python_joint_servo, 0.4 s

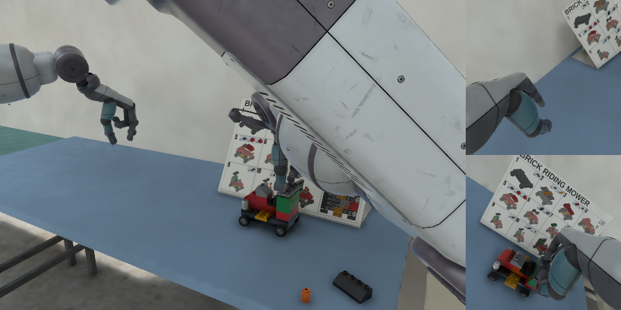R joints 39 43 -48 120 18 -77 54, 593 -143 110, 0 1 -100, 100 4 0, 15, tips 24 33 133, 26 81 135, 9 55 93. L joints 10 59 -6 120 42 -63 26, 559 403 162, -1 1 -100, -100 10 1, 20, tips 21 -30 153, 23 -86 155, 9 -54 93. Torso joints 535. Base. Camera -119 -468 447, 79 53 -31, 56 -83 -1
right.servo_j([0.682, 0.748, -0.845, 2.088, 0.309, -1.344, 0.944])
right.gripper.move(0.015)
right.move_thumb(0.024, 0.033, 0.133)
right.move_index(0.026, 0.081, 0.135)
right.move_middle(0.009, 0.055, 0.093)
left.servo_j([0.167, 1.032, -0.104, 2.101, 0.737, -1.099, 0.455])
left.gripper.move(0.020)
left.move_thumb(0.021, -0.030, 0.153)
left.move_index(0.023, -0.086, 0.155)
left.move_middle(0.009, -0.054, 0.093)
torso.move(0.535)
base.move(0.000, 0.000, 0.000)

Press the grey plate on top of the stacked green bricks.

right.servo_j([0.677, 0.750, -0.860, 2.072, 0.297, -1.321, 0.954])
right.move_index(0.026, 0.083, 0.135)
right.move_middle(0.008, 0.055, 0.093)
left.servo_j([0.171, 1.030, -0.108, 2.098, 0.737, -1.101, 0.454])
left.move_middle(0.008, -0.054, 0.093)
